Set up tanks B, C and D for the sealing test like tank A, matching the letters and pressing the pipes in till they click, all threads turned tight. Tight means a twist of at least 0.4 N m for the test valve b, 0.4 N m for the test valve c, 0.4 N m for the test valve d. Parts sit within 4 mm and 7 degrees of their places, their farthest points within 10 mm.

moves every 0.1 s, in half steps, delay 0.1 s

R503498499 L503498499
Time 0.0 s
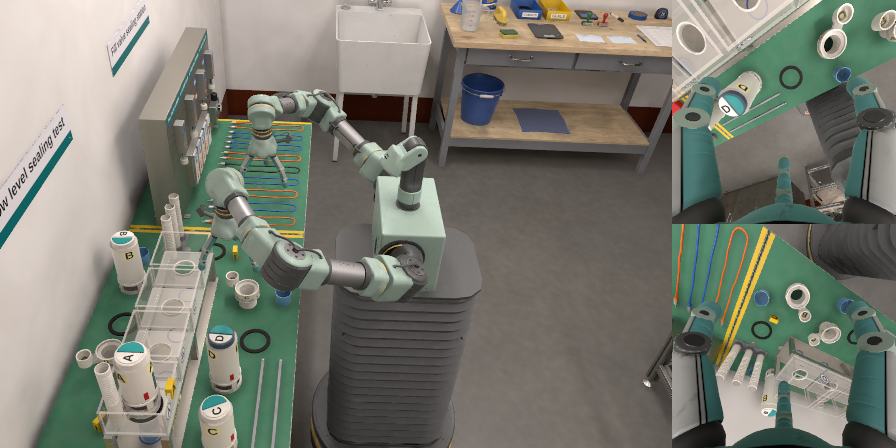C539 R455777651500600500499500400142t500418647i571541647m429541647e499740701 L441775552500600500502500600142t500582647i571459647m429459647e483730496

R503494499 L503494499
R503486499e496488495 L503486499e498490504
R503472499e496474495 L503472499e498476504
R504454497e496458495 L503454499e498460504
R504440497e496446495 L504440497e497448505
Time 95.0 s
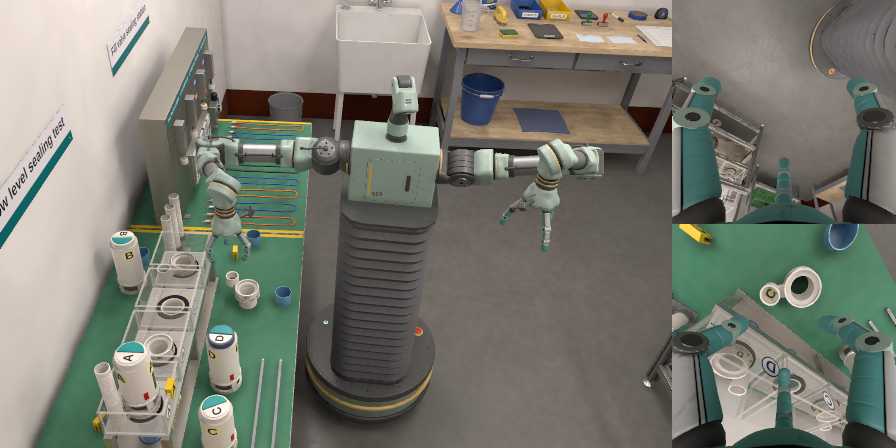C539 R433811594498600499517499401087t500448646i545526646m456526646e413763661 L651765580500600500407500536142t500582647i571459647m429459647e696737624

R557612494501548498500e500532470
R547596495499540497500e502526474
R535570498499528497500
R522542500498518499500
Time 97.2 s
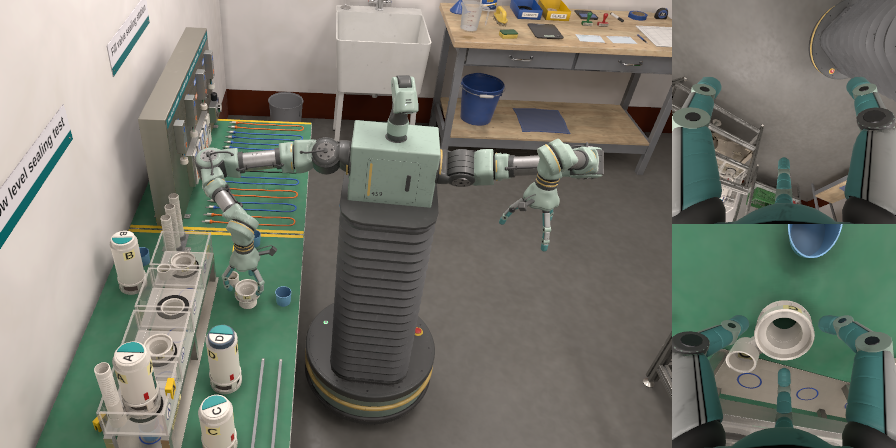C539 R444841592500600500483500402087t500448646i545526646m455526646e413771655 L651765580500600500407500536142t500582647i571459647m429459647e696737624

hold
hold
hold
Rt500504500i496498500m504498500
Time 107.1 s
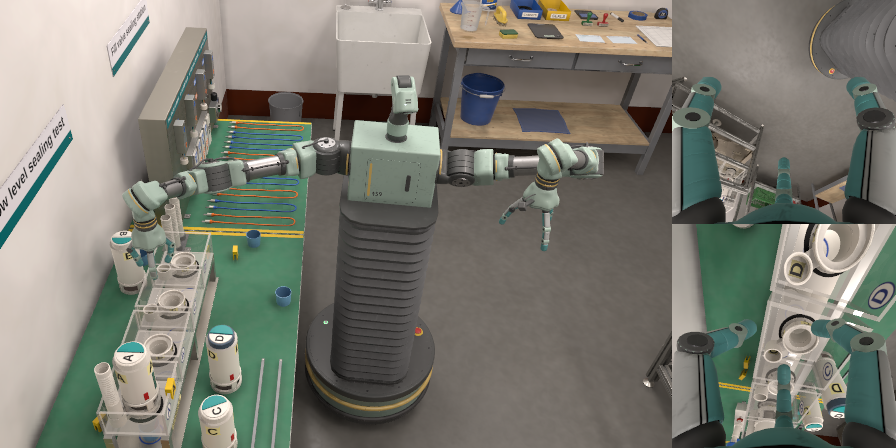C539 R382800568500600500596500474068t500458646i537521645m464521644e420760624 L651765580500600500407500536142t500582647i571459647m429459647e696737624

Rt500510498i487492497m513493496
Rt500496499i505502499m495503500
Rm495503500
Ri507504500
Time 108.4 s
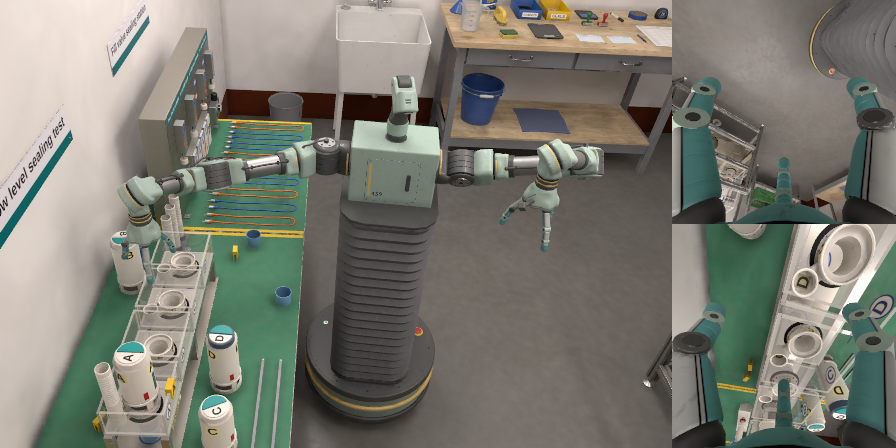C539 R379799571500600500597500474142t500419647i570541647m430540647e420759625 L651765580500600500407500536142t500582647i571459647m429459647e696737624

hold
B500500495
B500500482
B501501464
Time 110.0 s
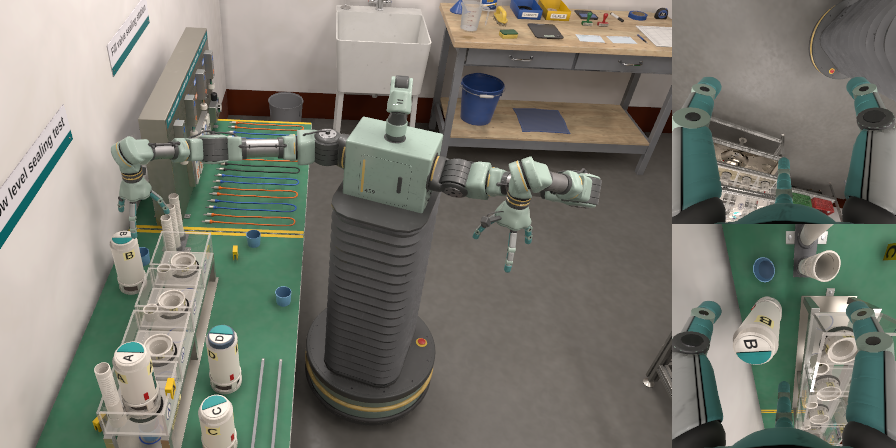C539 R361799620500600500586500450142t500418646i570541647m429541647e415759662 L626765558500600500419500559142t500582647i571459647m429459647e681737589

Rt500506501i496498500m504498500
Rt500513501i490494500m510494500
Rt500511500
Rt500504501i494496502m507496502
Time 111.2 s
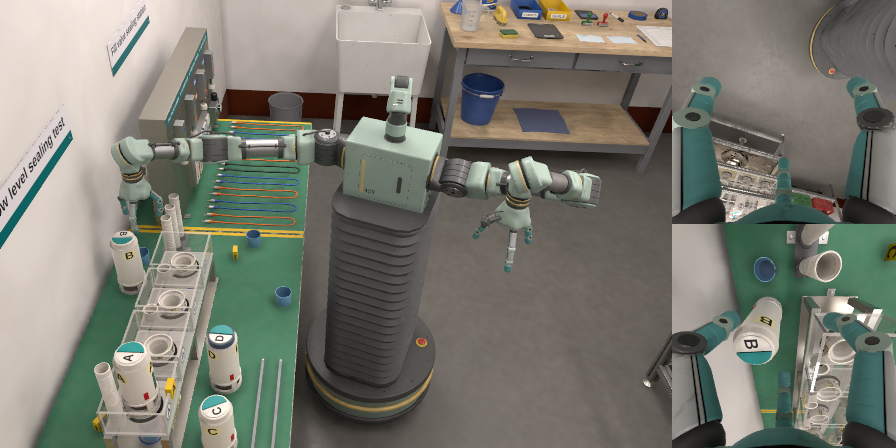C539 R361799620499600499587501451101t500438647i550529647m451528647e415759662 L626765558500600500419500559142t500582647i571459647m429459647e681737589

R476512551485464519500t500508500i491495500m510494500
R472516558482460522500t500506500i490494500m509495500
R471522560480456521500t500505500i496498500m504498500
R470540559480456521500t500505500i496497500m504498500
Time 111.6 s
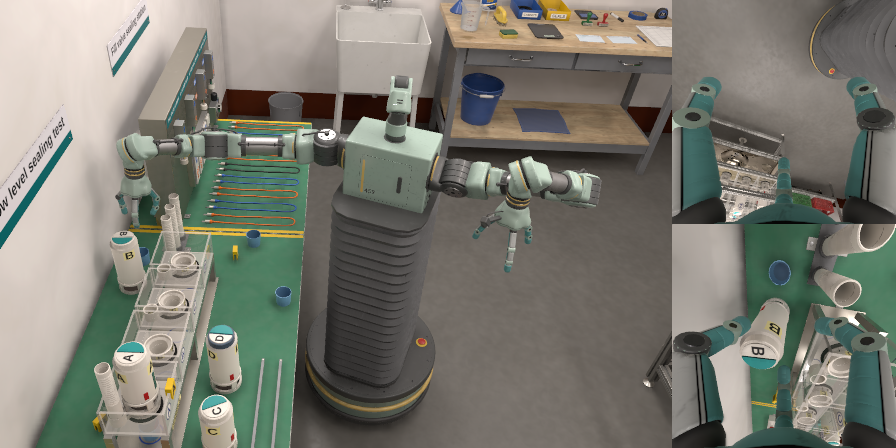C539 R357801626491599492594506465077t500451647i540523647m461522647e414763675 L626765558500600500419500559142t500582647i571459647m429459647e681737589

R471564555481458519500t500505500
R476596546483466516500t500505500
R482620536485474512500t500505499i493496498m507496498
R486638527488480510500t500516496i480489493m520488493
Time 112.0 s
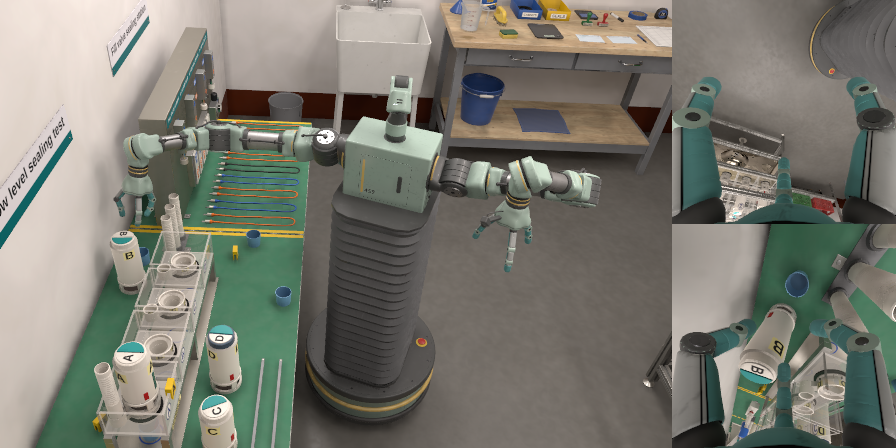C539 R352810634485597479598513485067t500457647i536520647m465521647e415765690 L626765558500600500419500559142t500582647i571459647m429459647e681737589

R489640521491484509500t500501500i500501500m499500500
R491620518493488505500
R494594515494492503500
R497562510m495503501
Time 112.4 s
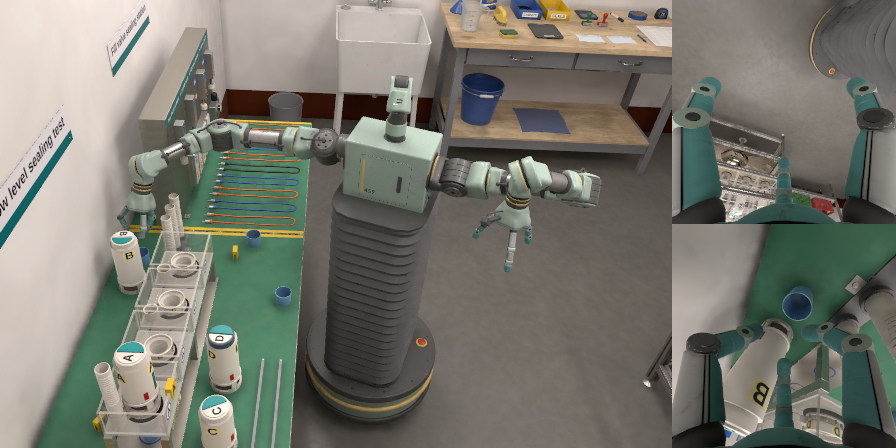C539 R350831638483595473599516494055t500463646i530518646m470517646e416767695 L626765558500600500419500559142t500582647i571459647m429459647e681737589

R501536507i502501500
R503516504499498502500
hold
hold
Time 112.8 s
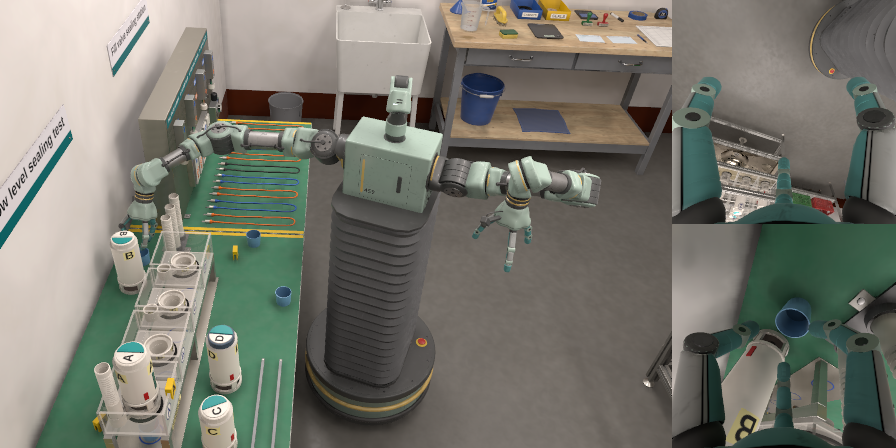C539 R349840639483594471599517496064t500460647i535520647m465520647e416769695 L625765558500600500419500559142t500582647i571459647m429459647e681737589

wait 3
R502496501
hold
hold
R501520503
R502544505
R502566505
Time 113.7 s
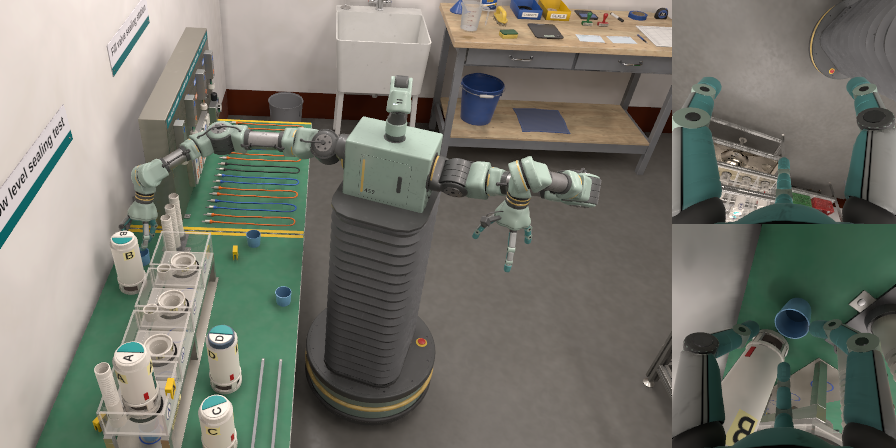C539 R349841639483594470598517496064t500460647i535520647m465520647e416770694 L626765558500600500419500559142t500582647i571459647m429459647e681737589

R502570505
R501556503
R501538503499502502500
hold
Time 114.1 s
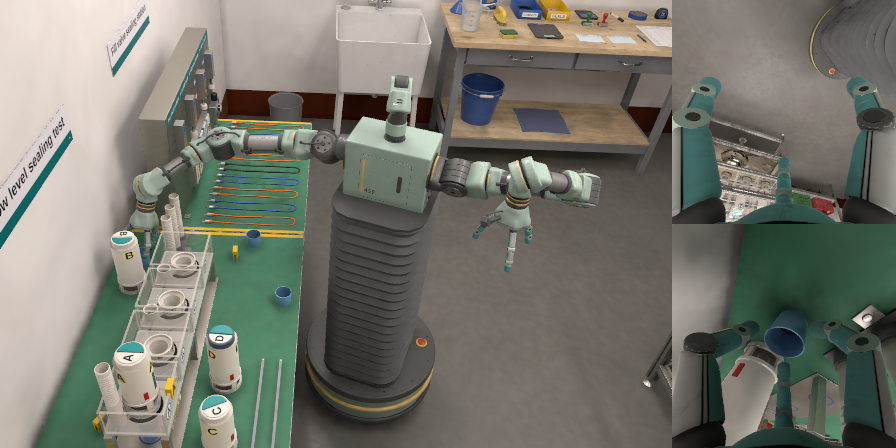C539 R349851639483594470599517497064t500460647i535520647m465520647e416775692 L625765558500600500419500559142t500582647i571459647m429459647e681737589

hold
hold
Rt500504500i497498500m504498500
Rt500512500i490494500m510494500
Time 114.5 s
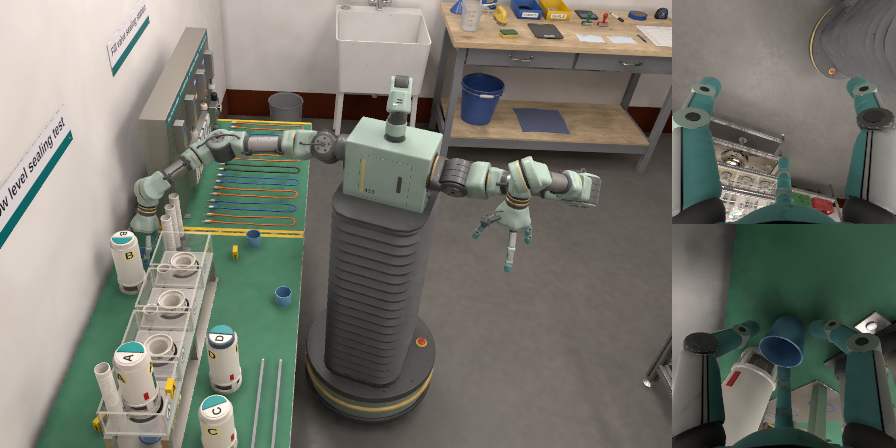C539 R349853639482594470598517496064t500460647i535520647m465520647e416775692 L626765558500600500419500559142t500582647i571459647m429459647e681737589

Rt500512500i490494500m510494500
Rt500512500i490494500m510494500
Rt500501499i499499499m502499499
Rt500504498i495497498m506496497
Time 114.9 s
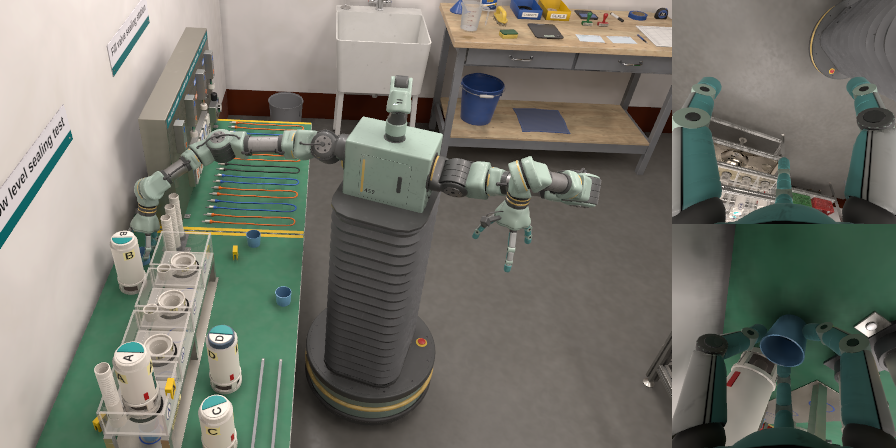C539 R349853639482594470598517496047t500470647i528516647m472516647e416775692 L626765558500600500419500559142t500582647i571459647m429459647e681737589

Ri494496497m507496496
Rt500505498
Ri494497498m506496498
hold
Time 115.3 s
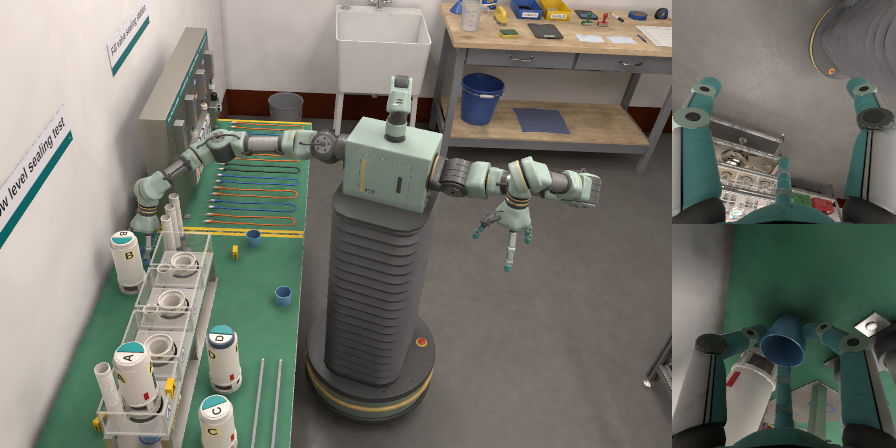C539 R349853639482594470598517496046t500469646i528515646m473516646e416775692 L625765558500600500419500559142t500582647i571459647m429459647e681737589

Rm505496499
hold
hold
R504482502
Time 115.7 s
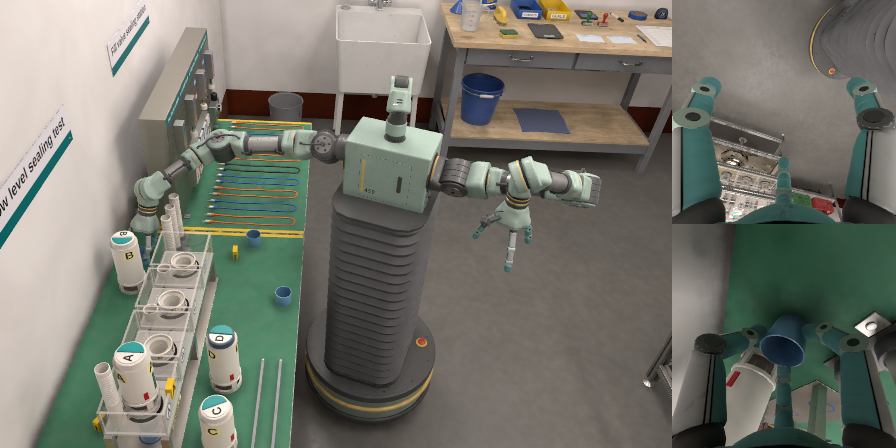C539 R349853639482594470598517496046t500469646i527516646m473516646e416775692 L626765558500600500419500559142t500582647i571459647m429459647e681737589

R504464502
R508428497500502500500
R514396494500504500500
R523370490500508500500
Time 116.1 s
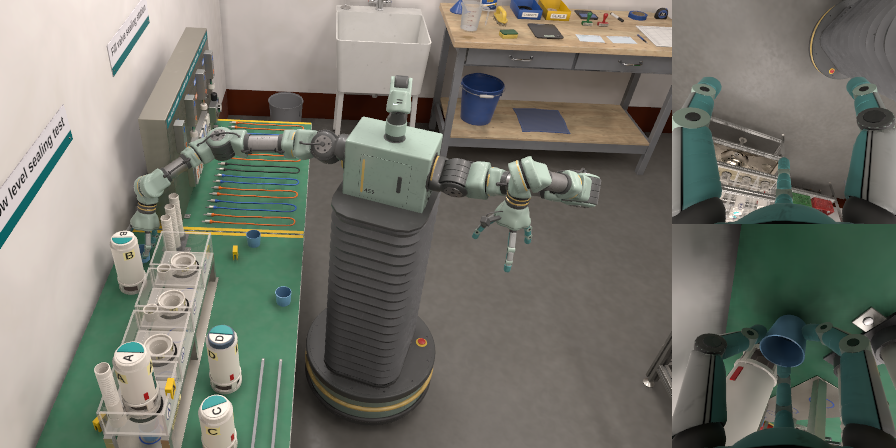C539 R349850639482594470598517496046t500469646i527516646m473516646e416773693 L625765558500600500419500559142t500582647i571459647m429459647e681737589

R531354489499510502500
R536350487499512502500
R537346485497512501500
R540348484498512499500
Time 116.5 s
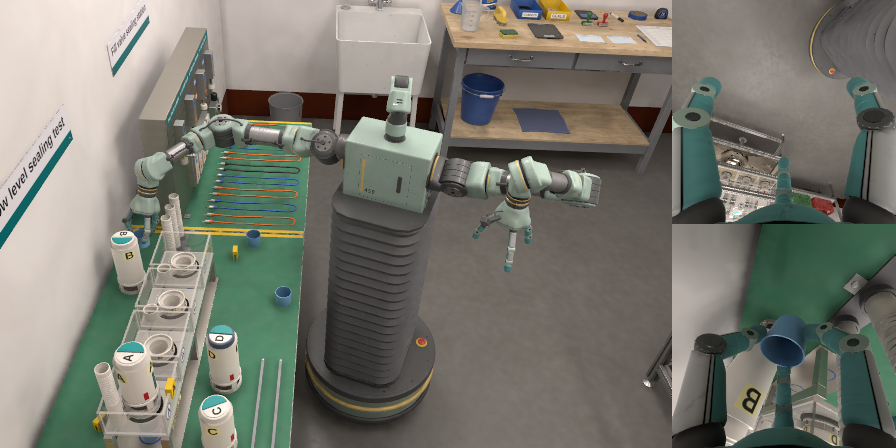C539 R353829637480594471598518491046t500469646i527516646m473516646e417764700 L626765558500600500419500559142t500582647i571459647m429459647e681737589

R543350482498514499500
R556360475499518502500
R574376466498526504500
R595406455498534504500
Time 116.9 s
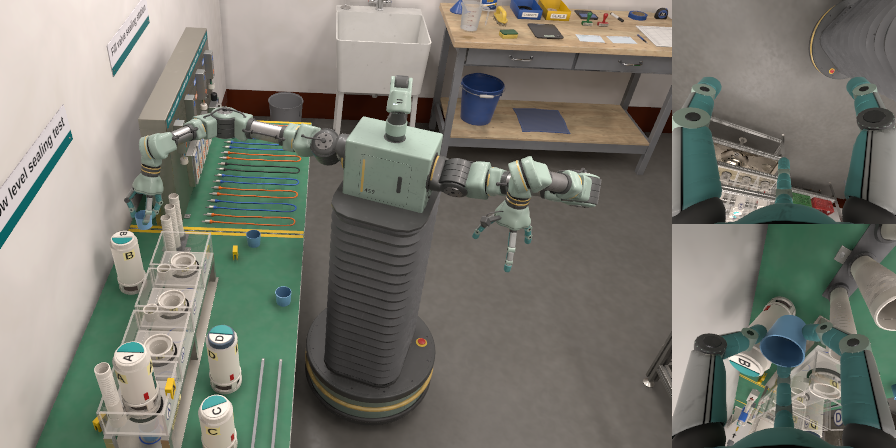C539 R359807634478593472597517484046t500469646i527516646m473516646e419759703 L626765558500600500419500559142t500582647i571459647m429459647e681737589

R616436445496540503500
R631466437495546504500
R638484434495548504500
R641494431495550504500e480538438
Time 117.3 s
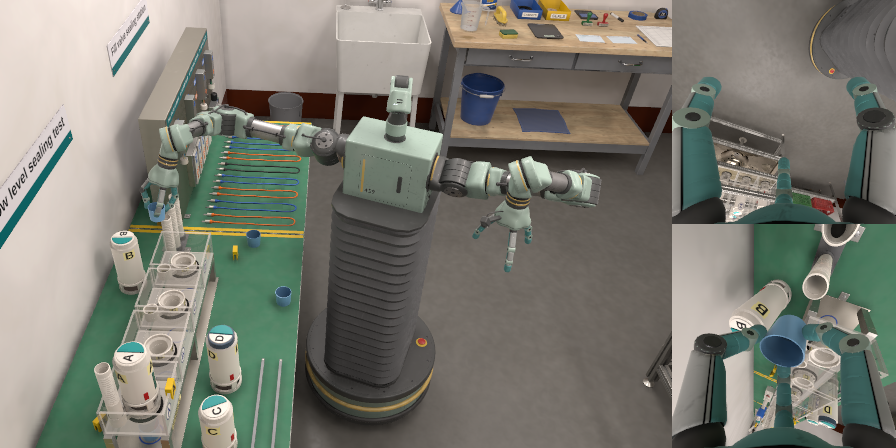C539 R375795627471593476592519466046t500469646i527516646m473516646e419758704 L626765558500600500419500559142t500582647i571459647m429459647e681737589

R641498431496550503500e477544414 Le500498500
R640498430495550504500e474538390
R640498430495550504500e477522375
R638500429496550507500
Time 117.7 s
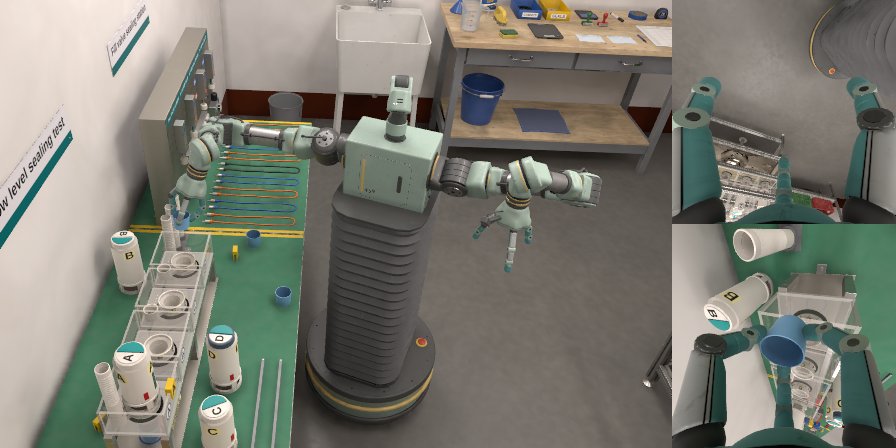C539 R396795616464592483580520443046t500469646i527516646m473516646e416763693 L626765558500600500419500559142t500582647i571459647m429459647e681737589

R634508432496550507500
R622536439497546505500e497476366
R604566448497540505500e503478385 Le500496500
R580600463498530504500
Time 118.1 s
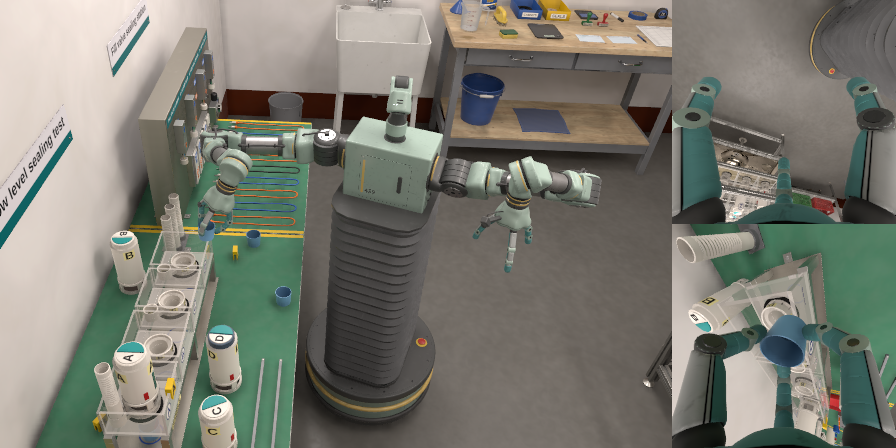C539 R417797606458590491562522425046t500469646i527516646m473516646e414763673 L626765558500600500419500559142t500582647i571459647m429459647e681737589

R559626474499522502500i494498498m505495498
R542640484499516502500
R534648486500512500500
R531648487500512500500
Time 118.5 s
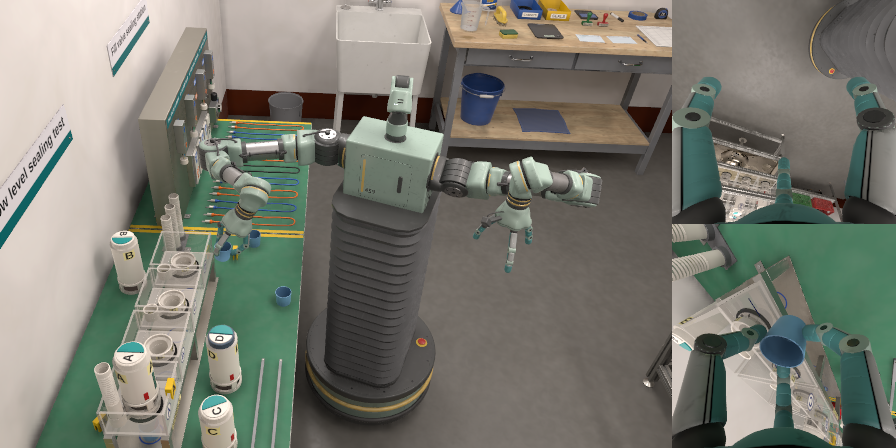C539 R428817600455589498549523416046t500469646i527516646m472515646e415769659 L626765558500600500419500559142t500582647i571459647m429459647e681737589

R526648489500510500500
R509636491499508502500
R489618494499506502500i496496499m507496498
R470588498
